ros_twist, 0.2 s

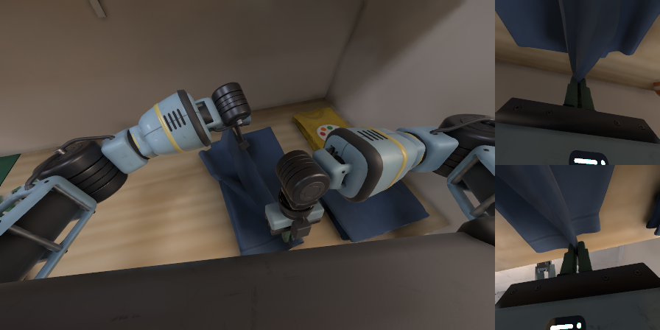R 273 -121 858, -25 -3 -97, 15 -99 -1, 5. L 632 11 918, 60 8 -79, -14 99 0, 3. Base. Head -6 54. Camera 186 -9 1301, 58 -6 -81, -10 -99 0

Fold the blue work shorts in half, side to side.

right_twist: {linear: {x: 0.001, y: 0.001, z: 0.002}, angular: {x: -0.02, y: 0.00, z: 0.00}}
right_gripper: {position: 0.000}
left_twist: {linear: {x: 0.000, y: 0.000, z: 0.000}, angular: {x: 0.00, y: 0.00, z: 0.00}}
left_gripper: {position: 0.000}
cmd_vel: {linear: {x: -0.002, y: 0.006}, angular: {z: 0.00}}
head: {pan: 0.00, tilt: 0.00}
